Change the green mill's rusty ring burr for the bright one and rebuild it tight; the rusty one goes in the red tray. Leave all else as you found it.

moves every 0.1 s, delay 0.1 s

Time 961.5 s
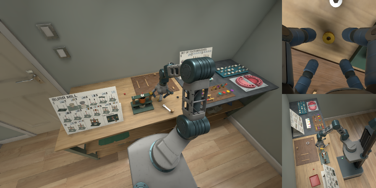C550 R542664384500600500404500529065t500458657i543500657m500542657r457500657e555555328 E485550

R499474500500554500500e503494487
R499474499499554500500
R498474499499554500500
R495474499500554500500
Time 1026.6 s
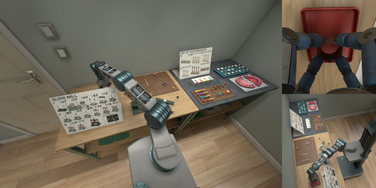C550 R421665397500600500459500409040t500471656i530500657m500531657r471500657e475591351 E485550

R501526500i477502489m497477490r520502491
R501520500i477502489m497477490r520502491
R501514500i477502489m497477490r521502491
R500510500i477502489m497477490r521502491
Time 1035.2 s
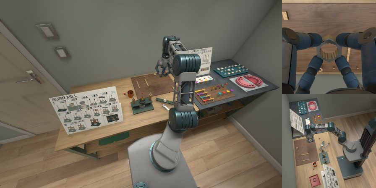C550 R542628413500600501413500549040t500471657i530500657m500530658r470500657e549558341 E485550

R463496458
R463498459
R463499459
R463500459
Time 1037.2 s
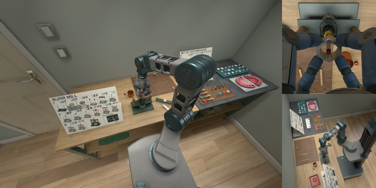C550 R502638368500600500412500548040t500471657i530500657m500530657r470500657e544548314 E485550

R500537500i479501490r521501490
R500531500i479501490r521501490
R500523499i479501490r521501490e496505510
R500515500i479501490r521501490
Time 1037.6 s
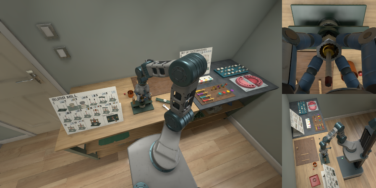C550 R502652368500600500412500548040t500471657i530500657m500530657r470500657e540549319 E485550

R501510500i479501490r521501490
R500508500i479501490r521501490
R500507500i479502490r521502490
R500505499i479502490r521502490
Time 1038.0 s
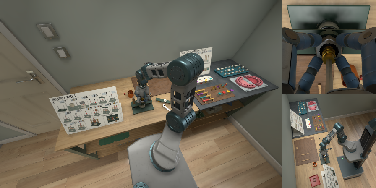C550 R502657368500600500412500548040t500471657i530500657m500530657r470500657e539550322 E485550

Ri479502490r521502490
Ri479502490r521502490
Ri479502490r521502490
Rt500510496i484501493m500483493r516501493
R500500500t500503499i494500498m500494498r505500498
R500499500t500499500i501500500m500501500r499500500
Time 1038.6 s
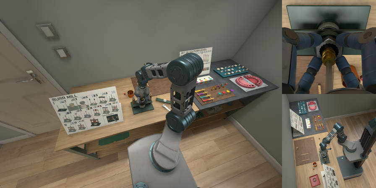C550 R502657368500600500412500548041t500470657i530500657m500530657r470500657e539550322 E485550

Rt500497500i503500500m500503500r497500500
R500497499t500495500i505500500m500505500r495500500
R500489500t500483500i517500500m500518500r483500500
R500479500t500474500i525500500m500526500r475500500
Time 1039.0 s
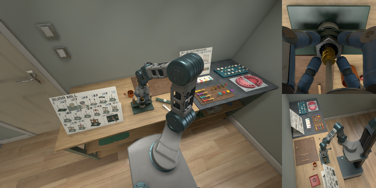C550 R502655368500600500412500548057t500462657i537500657m500538658r462500657e539550321 E485550

R500470500t500480500m500521499
R499464501m500511499
R496456505r496500500
R491451510m500501500
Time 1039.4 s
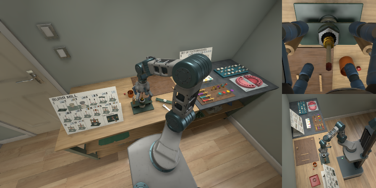C550 R501640369499600500412499548096t500442657i557500657m500557657r443500657e543548316 E485550

R484454519
R476462528
R469478536
R465494540500500499500
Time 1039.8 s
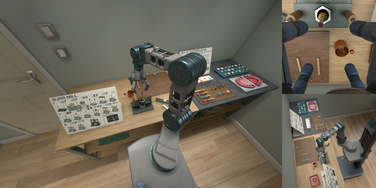C550 R492624380499600500412500548097t500442657i558500657m500558657r442500657e536549323 E485550

R465510541
R466522539
R472535532
R478545525
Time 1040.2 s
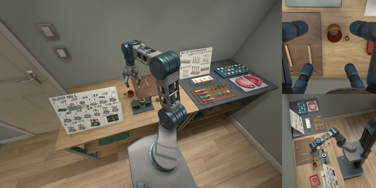C550 R479632395500600499412501548097t500442657i558500657m500558657r442500657e520556338 E485550

R485552517
R490554511e489519518
R495551506
R498543503
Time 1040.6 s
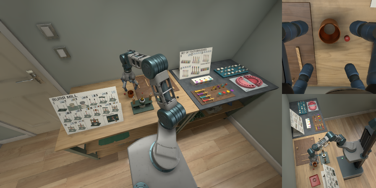C550 R474654400501600499412501548097t500442657i558500657m500558657r442500657e514564346 E485550

R499527501
hold
hold
hold
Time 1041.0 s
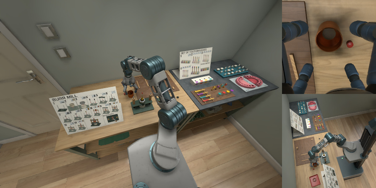C550 R474660401500600500412500548097t500442657i558500657m500558657r442500657e513566348 E485550

R500509500t500506500i494500500m500494500r506500500
R501518500t500512500i488500500m500488500r512500500
R501523500t500501500i498500500m500498500r502500500
R500523500t500504499i492500499m500492499r508500499
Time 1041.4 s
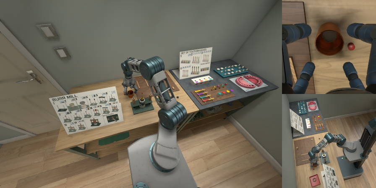C550 R474667401500600500412500548082t500450658i550500657m500551657r450500657e512568349 E485550

R500520500t500501500i499500500m500499500r501500500
R500515500t500506499i494500499m500494499r506500499
R500508500t500504500i497500500m500497500r503500500
Rt500502500i497500500m500496500r504500500
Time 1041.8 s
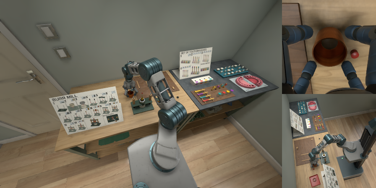C550 R474673401500600500412500548076t500453657i547500657m500547657r453500657e511571351 E485550

Rt500504500i492500499m500492499r508500499
Rt500501500i498500500m500498500r502500500
Rt500504501i497500501m500496501r504500501
Rt500504501i497500501m500497501r503500501
Rr504500501
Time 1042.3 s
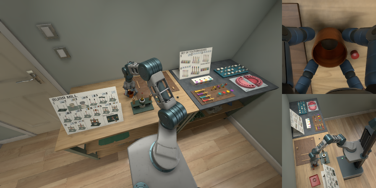C550 R474673401500600500412500548067t500456657i542500657m500542657r458500657e511571351 E485550

Rt500506500i496500500m500495500r505500500
Rt500506500i495500500m500495500r505500500
Rt500506500m500499500r506500500
Rt500502499i498500499m500497499r503500499
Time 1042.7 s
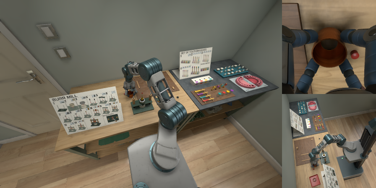C550 R474673401500600500412500548056t500463658i538500658m500538658r463500658e511571351 E485550

Rt500505498i493500498m500492498r508500498
Rt500508497i488500496m500487496r512500496
Ri487500496m500486495r513500495
hold
Rm500487496
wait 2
R500489500
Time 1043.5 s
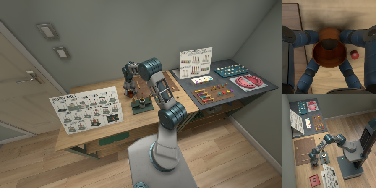C550 R474673401500600500412500548054t500464657i538500657m500537657r465500657e511571351 E485550

R501476500
R501463499
R502456497
R504452495
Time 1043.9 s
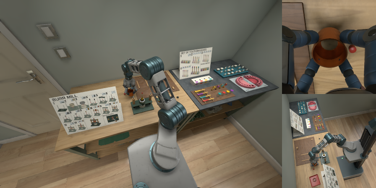C550 R474664401500600500412500548054t500464657i538500657m500537657r465500657e513567348 E485550

R507451492
R511453489
R514455485
R518458480
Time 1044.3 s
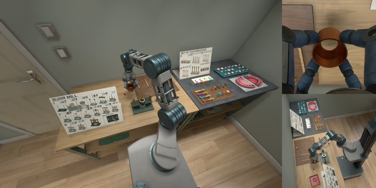C550 R478642397500600501412500548054t500464657i538500657m500537657r465500657e520557339 E485550

R522462475
R526469471
R529475468
R531481465
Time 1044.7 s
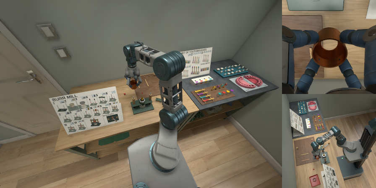C550 R486628387500600501412499548054t500464657i538500657m500537657r465500657e528552330 E485550

R531486464
R529492466
R525496471
R515499482
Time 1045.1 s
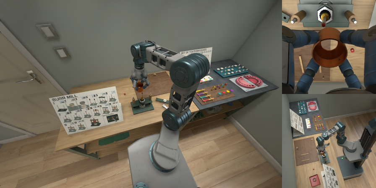C550 R500622372500600501412499548054t500464657i538500657m500537657r465500657e544547313 E485550

R506500493
hold
hold
R500512500e501502505
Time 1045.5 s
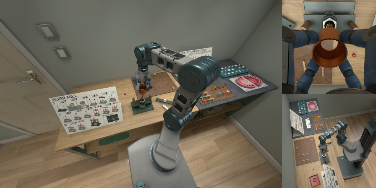C550 R503622368500600500412500548054t500464657i538500657m500537657r465500657e546547311 E485550

R499524500
R500532500
R499533500
R500535500
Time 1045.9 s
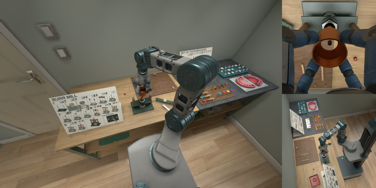C550 R502632368500600500412500548054t500464657i538500657m500537657r465500657e545548314 E485550

R500533500
R500527500
R500520500
R500514500
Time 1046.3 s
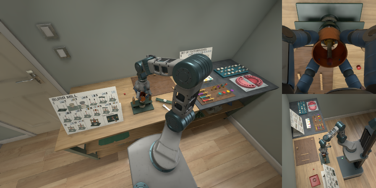C550 R502644368500600500412500548054t500464657i538500657m500537657r465500657e542549317 E485550

R501511500
R500508500
R500506500
Ri487501496m501487496r512501496
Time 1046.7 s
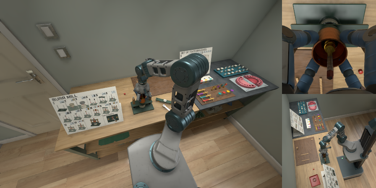C550 R502650369500600500412500548054t500464657i538500657m500537657r465500657e541549319 E485550

Ri487501496m501487496r512501496
Ri487501496m501487496r512501496
Ri487501496m501487496r512501496
R500502499t500506498i490501497m501491497r509501497
R500501499t500502499i497500499m500497499r503500499
R500499500t500499500i501500500m500501500r499500500
Rt500497500i503500500m500503500r497500500
R500498500t500495500i505500500m500505500r495500500
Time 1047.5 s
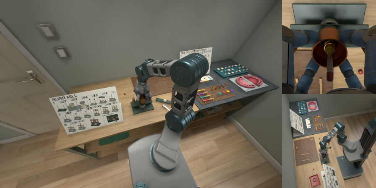C550 R502650369500600500412500548056t500463657i539500657m500538657r463500657e541549319 E485550

R500490499t500483500i517500500m500516500r483500500
R501482500t500486500i513500500m500514500r485500500
R502476501500501500500m500509500
R507476502500503500500r496500500
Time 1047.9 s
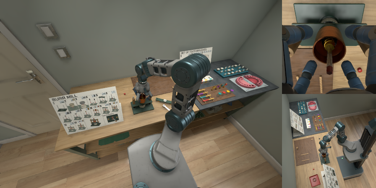C550 R502646368500600500412500548083t500449657i551500657m500550657r450500658e542549317 E485550

R522484505500506500500m500501500
R538493508500509500500
R548498510499511500500
R550499511500512500500
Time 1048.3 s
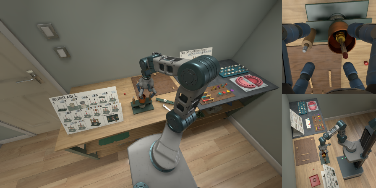C550 R514639371500600500418500557088t500446657i553500657m500553657r447500657e549548313 E485550

R550500511500512500500
R550502511500511500500
R549508511500511499500
R547514511500512499500
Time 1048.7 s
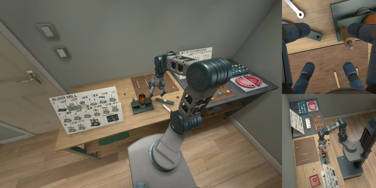C550 R532639375499600500427500569088t500446657i553500657m500553657r447500658e554548311 E485550

R542523509500512500500
R537531508501511500500e512506515
R528539506501511499500
R519544504500511499500
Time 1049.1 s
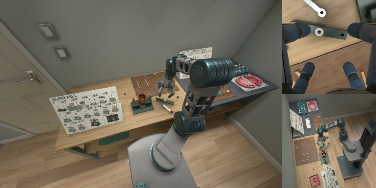C550 R551648379499600500440500580088t500446657i553500657m500553657r447500658e559549316 E485550

R509542503500510500500
R504535501501508500500
R501520499501505500500
hold
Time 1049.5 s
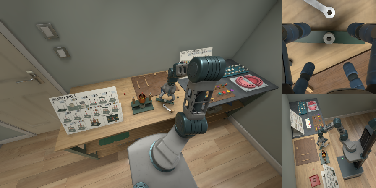C550 R556666380500600500453500588088t500446657i553500657m500553657r447500658e560554327 E485550

hold
hold
hold
R500513501t500506500i494500500m500494500r506500500
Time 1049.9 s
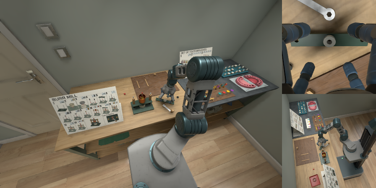C550 R556667380500600500453500588088t500446657i553500657m500553657r447500658e560553327 E485550

R500525501t500512500i488500500m500488500r512500500
R499528501t500508500i492500500m500493500r508500500
R499522500t500504499i493500499m500493499r507500499
R500513500t500503500i496500500m500496500r504500500
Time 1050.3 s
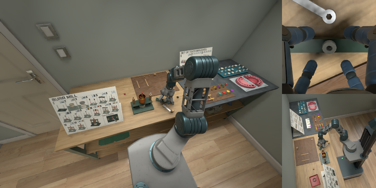C550 R556676380500600500453500588070t500456657i545500657m500545657r455500658e559557334 E485550

Rt500505499i493500498m500492498r508500498
R500500500t500502500i498500500m500499500r502500500
Rt500504500i493500499m500493499r507500499
Rt500499501i502500501m500502501r498500501
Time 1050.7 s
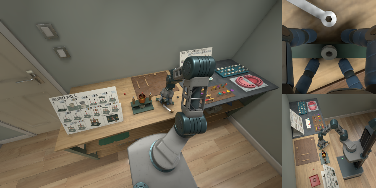C550 R556678381500600500453500588061t500460657i540500656m500539657r461500657e559558335 E485550

Ri502500501
Rt500504500i498500501m500497501r503500501
Rt500505500m500496500r504500500
Rt500505500i496500500m500495500r505500500
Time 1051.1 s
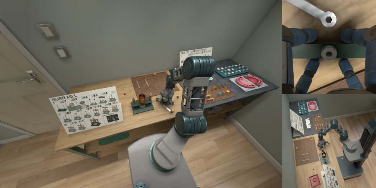C550 R556678381500600500453500588057t500462657i538500657m500538657r463500658e559558335 E485550

Rt500504500i495500500m500495500r505500500
Rt500505500r505500500
Rt500505500i496500500m500495500r505500500
Rt500501500i499500500m500499500r501500500
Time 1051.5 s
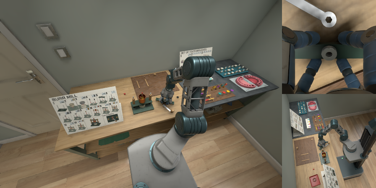C550 R556678380500600500453500588047t500467658i534500658m500533658r467500658e559558335 E485550

Rt500505498i491500497m500491497r509500497
Rt500511495i482500493m500483493r518500493
Rt500515493i477500490m500477490r524500489
Rt500514494
hold
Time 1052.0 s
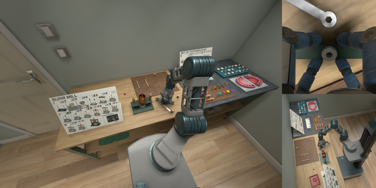C550 R556678380500600500453500588042t500469656i531500657m500530657r470500657e559558335 E485550

hold
R500487500500499500500
R500472500500497500500
R498458499500494499500
R496450499500492499500
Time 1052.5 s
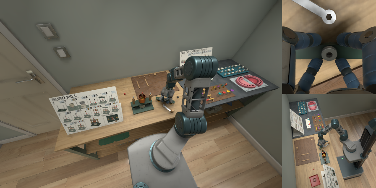C550 R556671380500600500451500587042t500469656i531500657m500530657r470500657e559554328 E485550

R493446499500491500500
R491446498500490500500
R486448497499490500500
R480449496499490500500
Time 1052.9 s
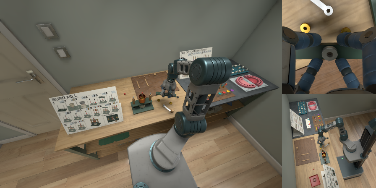C550 R553651380500600501441499581042t500469656i531500657m500530657r470500657e559550317 E485550

R474451495499490500500e498496483
R470454494499490500500
R465460492499490500500
R459465491499490500500
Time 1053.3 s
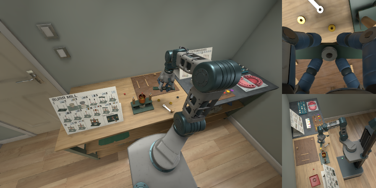C550 R543631378500600501430500571042t500469656i531500657m500530657r470500657e557548309 E485550

R454471490500491500500
R451477490500491500500
R449483489499490500500
R448488489499490500500
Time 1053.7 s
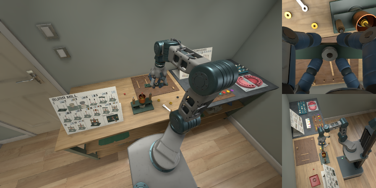C550 R525618374500600501421500561042t500469656i531500657m500530657r470500657e553547307 E485550

R450492489500491500500
R456496490500492501500
R473498494500495501500
hold
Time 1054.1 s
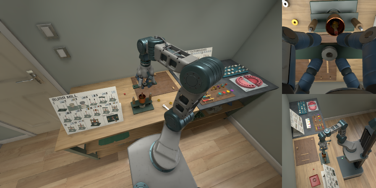C550 R503614369500600500413500549042t500469656i531500657m500530657r470500657e546547311 E485550

hold
hold
hold
R500513501
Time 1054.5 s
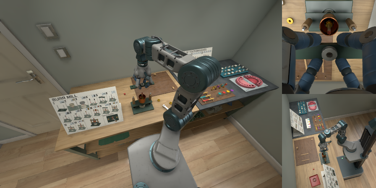C550 R502614368500600500413500548042t500469656i531500657m500530657r470500657e546547311 E485550

R501527501
R501535500500501500500
R501535500
R501528500500501500500
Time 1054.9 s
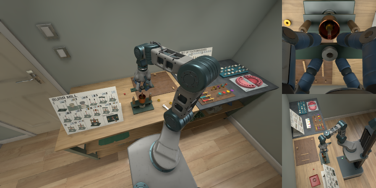C550 R502626369500600500413500549042t500469656i531500657m500530657r470500657e545548313 E485550

R500520500t500512496
R500514500
R501512499
R501512500
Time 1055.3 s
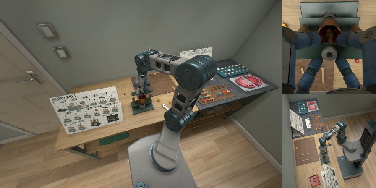C550 R502634369500600500413500550042t500469656i531500657m500530657r470500657e544548314 E485550

R500513500
R500508500
hold
hold
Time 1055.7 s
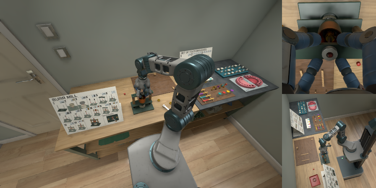C550 R502638369500600500413500550042t500469657i531500657m500530657r470500657e543548315 E485550

hold
R500501499
R500502499
R500504499
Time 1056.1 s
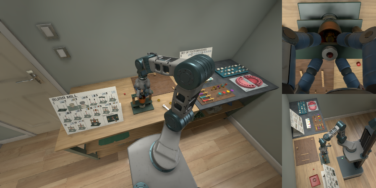C550 R503639368500600500413500550042t500469657i531500657m500530657r470500657e543548315 E485550

R500505500
R500506500
R500507499
R500508499
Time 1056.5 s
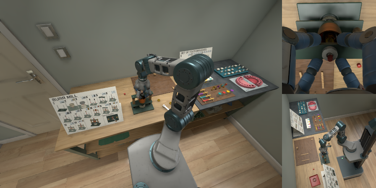C550 R502642368500600500413500550042t500469657i531500657m500530657r470500657e543548316 E485550

R500508500
R500507500
R500506500
R500505499
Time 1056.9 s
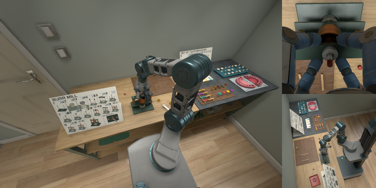C550 R502644369501600501413500550042t500469656i531500657m500530657r470500657e542548317 E485550

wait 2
R501503500
R502501500m499478490
R502501501
R501501501
R500501501
R499501501
R499501500
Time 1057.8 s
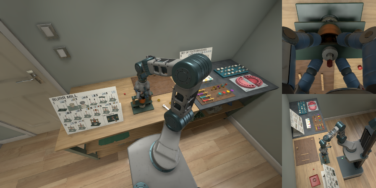C550 R502644369501600500413500550042t500469656i531500657m500530657r470500656e542548317 E485550

R499501499
R499501498
R500501498
R501501498
R502501499
